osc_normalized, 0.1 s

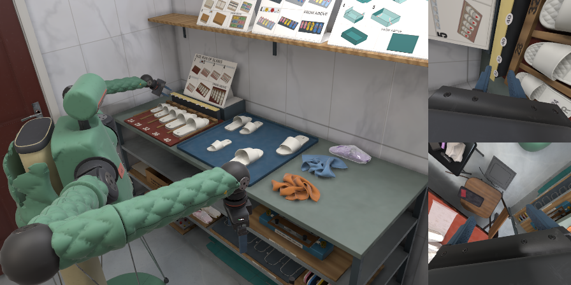R 491 -551 276, 0 0 -100, 0 100 0, 110. L 468 1089 133, 67 38 -64, -56 -31 -77, 35. Base. Camera 296 -1325 1043, 17 86 -49, 97 -23 -8

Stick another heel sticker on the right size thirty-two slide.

[0.000, 0.000, 0.000, 0.000, 0.000, 0.000, -1.00, 0.055, 0.024, -0.034, 0.012, -0.022, 0.002, 0.35, 0.000, 0.000, 0.001]
